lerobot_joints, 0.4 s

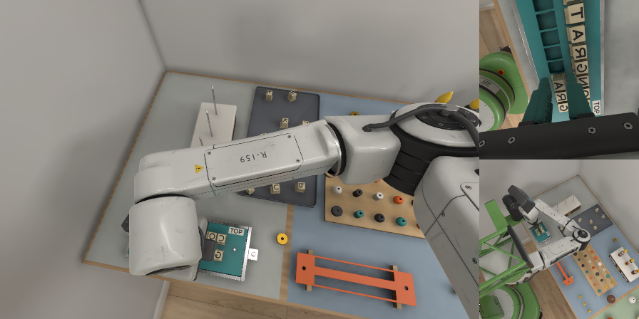R joints 5 68 -103 115 -115 87 22, 518 300 856, 0 2 -100, 100 2 0, 24. Torso joints 451. Base. Head 11 64. Camera 503 207 1350, 43 8 -90, 19 -98 0
{"j1.pos": 5.2, "j2.pos": 68.5, "j3.pos": -103.1, "j4.pos": 115.3, "j5.pos": -115.4, "j6.pos": 87.2, "j7.pos": 21.9, "grip.pos": 25, "t1.pos": 450.6, "forward.pos": 0.0, "left.pos": 0.0, "turn_left.pos": 0.0, "pan.pos": 10.9, "tilt.pos": 64.3}

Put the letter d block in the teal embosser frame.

{"j1.pos": 13.3, "j2.pos": 73.7, "j3.pos": -99.3, "j4.pos": 114.1, "j5.pos": -108.9, "j6.pos": 85.8, "j7.pos": 6.6, "grip.pos": 25, "t1.pos": 450.4, "forward.pos": 0.0, "left.pos": 0.0, "turn_left.pos": 0.0, "pan.pos": 11.1, "tilt.pos": 64.2}
